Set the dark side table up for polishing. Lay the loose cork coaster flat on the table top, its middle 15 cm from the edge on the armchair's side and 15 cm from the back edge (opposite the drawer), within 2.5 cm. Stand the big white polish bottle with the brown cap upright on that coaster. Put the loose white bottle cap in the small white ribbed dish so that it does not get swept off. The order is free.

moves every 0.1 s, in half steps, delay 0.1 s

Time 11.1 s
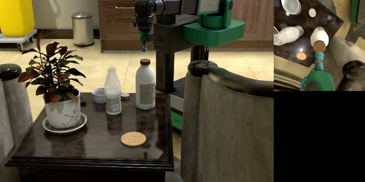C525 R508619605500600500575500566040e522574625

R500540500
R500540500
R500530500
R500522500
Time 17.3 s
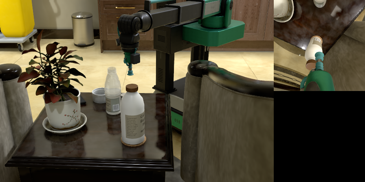C525 R492624552500600500575500566040e505578574

R489520606
R489526606
R489530602
R491536600
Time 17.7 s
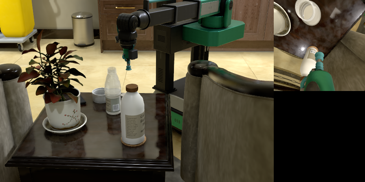C525 R490628575500600500575500566040e504581595

R491544598
R493554594
R493562588
R493568586
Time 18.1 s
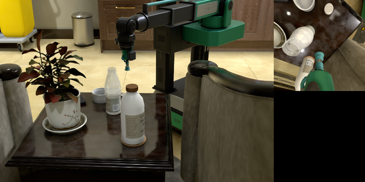C525 R488637595500600500575500566040e504590615

R489570580
R487572576
R485570578
R487566576
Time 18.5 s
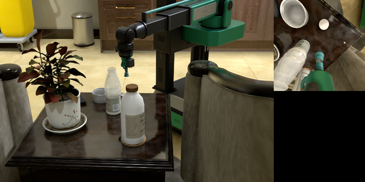C525 R486652613500600500575500566040e503603631

R487562564
R491560548
R494552528
R498540514
